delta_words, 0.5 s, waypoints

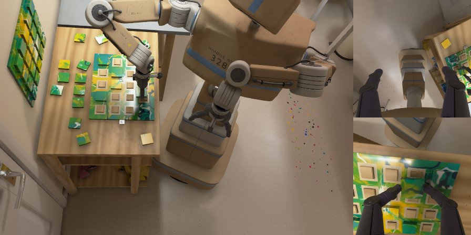R 9 1271 750, 0 100 0, 10 0 -99, 45, tips 0 -30 146, 0 31 146. L 264 1032 481, 0 100 0, -92 0 38, 126, tips 0 75 146, 0 -74 147. Base. Camera 1328, 12 89 44, 99 -14 0

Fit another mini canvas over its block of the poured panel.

R right 16 down 11 near 8 cw 3 close 15t500512497i500482496 L down 1 tipaway 0 B500500500
